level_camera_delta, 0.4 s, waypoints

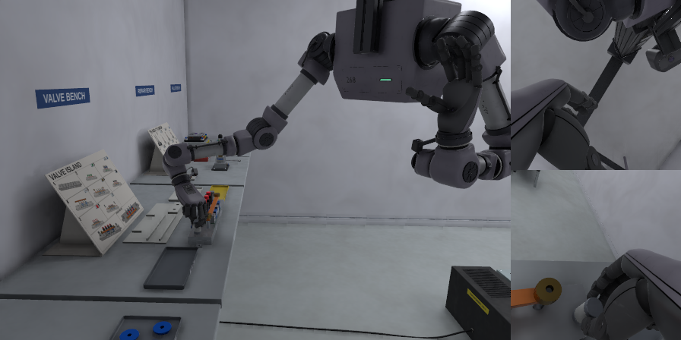R -196 472 1158, 0 100 1, 71 1 -70, 19, tips 14 29 124, 22 64 125, 5 62 125, -11 40 66, -27 38 59. L 333 -28 720, -74 -62 -27, -58 78 -22, 96, tips 15 12 123, 26 -105 124, 5 -106 125, -16 -106 122, -40 -102 103. Base. Camera 545, 0 24 97, 100 -1 0

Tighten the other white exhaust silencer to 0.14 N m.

R501500500499598500483t502514496i499492498m500494498r500500496l500500496 L500500500500500500500t500500500i500500500m500500500 B500500500
